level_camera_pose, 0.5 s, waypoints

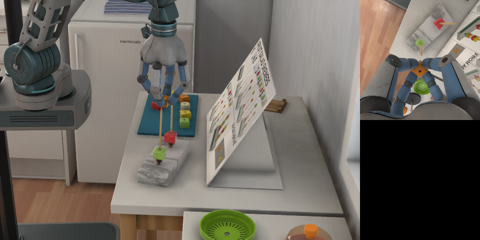R -29 577 1328, 0 100 0, 96 0 -29, 19, tips 0 -18 157, 19 0 158, 0 20 158, -20 0 157. Base. Camera 810, 1 43 90, 100 -2 0
R493644582500600500596500471019t500500500i500500500m500500500r500500500 B500500500

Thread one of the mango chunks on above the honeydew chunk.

R492646586500600499595500469004t500506497i492500497m500491496r506500497
